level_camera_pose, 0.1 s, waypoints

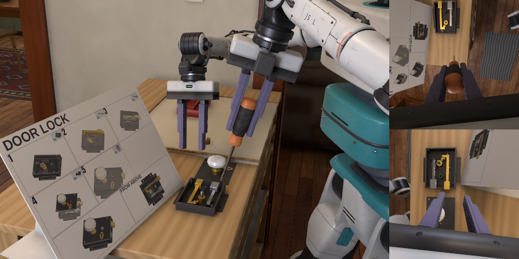R 5 507 1048, 1 95 -33, -92 14 38, 42. L 97 344 799, -24 97 2, 96 24 -10, 29. Base. Camera 610, 1 40 91, 100 -2 0
R501627512501595467408514538042 L524586450476597502596524490029 B500500500

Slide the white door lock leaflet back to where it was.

R493623517496578437415531543042 L524586450476597502596524490001
